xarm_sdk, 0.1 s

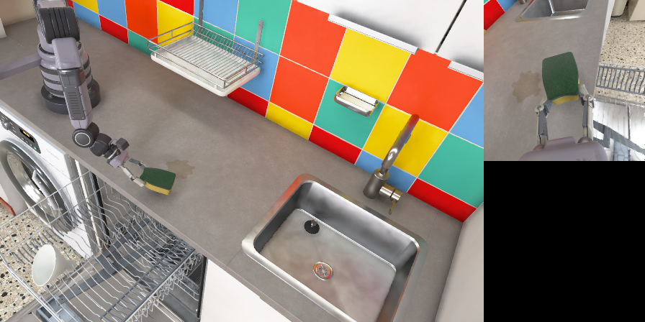R 532 -137 991, 70 35 -62, 45 -89 0, 43. Camera 1111 -624 1806, -34 63 -70, 81 58 13
arm.set_servo_cartesian([532.4, -137.4, 991.2, 179.9, -51.8, 26.7])
arm.set_gripper_position(400)

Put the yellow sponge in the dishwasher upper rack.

arm.set_servo_cartesian([532.9, -155.4, 993.2, 180.5, -52.2, 23.3])
arm.set_gripper_position(385)
